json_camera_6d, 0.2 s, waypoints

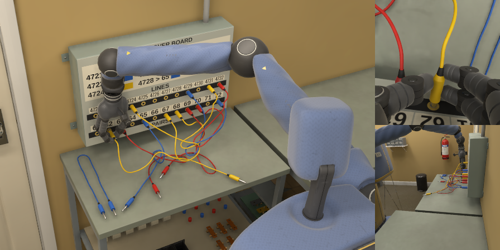R -269 36 1908, -10 73 68, -84 31 -44, 6, tips 0 -15 175, 15 13 177, -15 14 177. Base. Camera 1312, 3 -80 -60
{"arm": {"position": [-0.269, 0.036, 1.908], "rotation": [0.530, 0.615, -0.583, -0.842, 0.305, -0.444], "gripper": 0.006, "thumb": [0.000, -0.015, 0.175], "index": [0.015, 0.013, 0.177], "middle": [-0.015, 0.014, 0.177]}, "base": [0.000, 0.000, 0.000]}

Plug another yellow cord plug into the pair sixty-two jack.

{"arm": {"position": [-0.275, 0.028, 1.916], "rotation": [0.529, 0.620, -0.579, -0.843, 0.305, -0.444], "gripper": 0.000, "thumb": [0.000, 0.022, 0.153], "index": [0.015, -0.016, 0.162], "middle": [-0.015, -0.015, 0.162]}, "base": [0.000, 0.000, 0.000]}
